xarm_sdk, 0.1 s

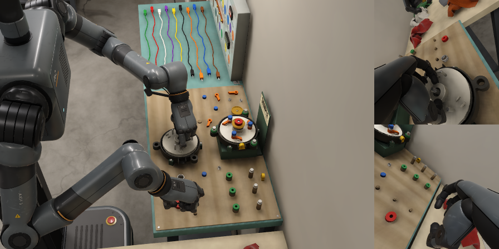R 430 -280 116, 0 0 -100, 100 2 0, 16, tips 17 24 108, 26 69 109, 6 44 75, -13 40 66. L 452 11 51, 0 2 -100, -28 96 2, 17, tips 16 -23 108, 26 -68 109, 6 -45 63, -14 -43 57. Base. Camera 368 -922 1148, 7 67 -74, 99 -10 1
right.set_servo_cartesian([429.9, -280.1, 116.0, -179.9, 0.0, 91.0])
right.set_gripper_position(139)
right.move_thumb(17.2, 24.0, 108.1)
right.move_index(25.9, 68.8, 109.3)
right.move_middle(5.6, 43.7, 74.8)
right.move_ring(-13.1, 40.1, 66.2)
left.set_servo_cartesian([451.6, 11.0, 51.0, 178.7, 0.2, -163.5])
left.set_gripper_position(148)
left.move_thumb(16.0, -23.3, 108.5)
left.move_index(25.9, -68.2, 109.1)
left.move_middle(5.6, -45.0, 63.3)
left.move_ring(-13.5, -42.5, 56.6)
base.move(0.0, 0.0, 0.0)

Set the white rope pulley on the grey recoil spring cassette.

right.set_servo_cartesian([429.7, -280.0, 116.1, -179.9, 0.0, 91.0])
right.set_gripper_position(136)
right.move_thumb(17.2, 23.9, 108.1)
right.move_index(26.0, 68.7, 109.4)
right.move_middle(5.6, 43.8, 74.5)
right.move_ring(-13.4, 40.0, 65.6)
left.set_servo_cartesian([450.8, 11.1, 43.8, 178.7, 0.2, -163.5])
left.set_gripper_position(15)
left.move_thumb(21.3, -43.3, 99.5)
left.move_index(25.0, -50.7, 100.2)
left.move_middle(5.6, -45.0, 63.2)
left.move_ring(-13.3, -41.8, 57.0)
